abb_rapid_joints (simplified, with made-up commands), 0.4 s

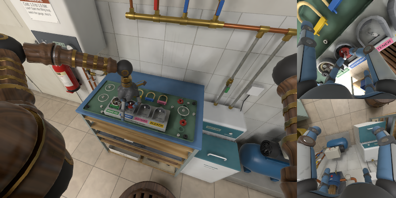R joints 1 96 83 95 -96 -96 -130, 516 -705 259, 0 0 -100, 84 54 0, 195, tips 0 -110 179, 109 0 179, 0 109 179, -109 0 179. L joints 61 99 -109 122 -92 69 -29, 560 301 71, 0 1 -100, 2 -100 -1, 30, tips 0 25 178, 129 0 171, 0 -24 177, -115 0 177. Torso joints 347. Base. Camera 112 25 709, 63 21 -75, 32 -95 0
T_ROB_R: MoveAbsJ [1.5,95.7,83.0,95.3,-96.2,-96.4,-130.3], v10, fine, tool0;
T_ROB_R: g_MoveTo 195.4;
T_ROB_R: Set_thumb [0.0,-109.6,178.9];
T_ROB_R: Set_index [109.4,0.0,179.0];
T_ROB_R: Set_middle [0.0,109.4,179.0];
T_ROB_R: Set_ring [-109.4,0.0,179.0];
T_ROB_L: MoveAbsJ [61.4,99.5,-108.9,122.4,-92.3,69.4,-28.7], v10, fine, tool0;
T_ROB_L: g_MoveTo 29.9;
T_ROB_L: Set_thumb [0.0,25.4,177.6];
T_ROB_L: Set_index [129.3,0.0,170.9];
T_ROB_L: Set_middle [0.3,-24.1,176.9];
T_ROB_L: Set_ring [-115.4,0.0,176.8];
Set_torso [346.7];
Set_base [0.0,0.0,0.0];

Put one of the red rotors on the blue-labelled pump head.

T_ROB_L: MoveAbsJ [61.1,100.5,-107.4,122.9,-90.7,70.1,-27.9], v40, fine, tool0;
T_ROB_L: g_MoveTo 41.1;
T_ROB_L: Set_thumb [0.0,30.4,178.6];
T_ROB_L: Set_index [130.0,0.0,170.7];
T_ROB_L: Set_middle [0.3,-29.8,178.7];
T_ROB_L: Set_ring [-115.5,0.0,176.7];
Set_base [-0.1,0.2,0.0];
